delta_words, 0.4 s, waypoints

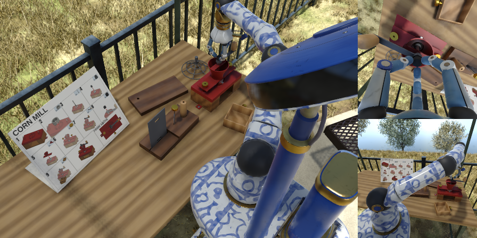R 176 998 1177, 1 100 0, -71 1 -70, 21, tips 0 -19 146, 16 9 146, -16 9 146. Base. Camera 1233, 0 77 64, 100 0 0

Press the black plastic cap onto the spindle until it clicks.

R right 42 near 42 ccw 7 open 44t500476501i521511501m479513501 B500500500
